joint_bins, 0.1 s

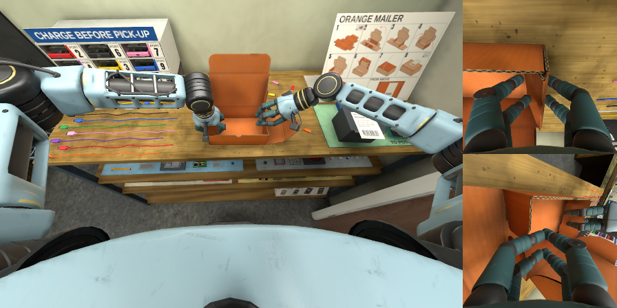R joints 71 58 -83 99 117 -50 -70, 499 -117 915, 10 73 -68, -13 69 72, 0, tips 18 1 127, 19 9 132, -19 9 133, -19 0 129. L joints 96 30 -107 106 73 -71 -9, 490 69 890, 31 0 -95, 0 100 0, 29, tips 19 13 131, 19 -32 131, -19 -22 131, -19 13 131. Torso joints 672. Base. Camera 117 -1 1353, 48 -1 -88, -2 -100 0

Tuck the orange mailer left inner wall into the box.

128 128 128 128 128 128 128 0 128 128 128 128 128 128 128 128 128 128 128 128 128 128 128 128 128 128 128 49 128 126 127 128 134 126 128 134 126 128 122 125 128 128 128 128
